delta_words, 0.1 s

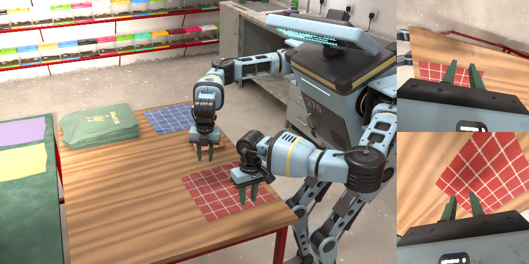R 12 791 1163, 0 100 -1, 99 0 -14, 30. L 147 794 927, 0 100 0, -92 0 -38, 29. Base. Camera 1693, -1 50 86, 100 2 0

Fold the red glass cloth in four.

R left 18 down 9 away 8 tipaway 1 ccw 7 L left 24 down 7 away 9 tipaway 0
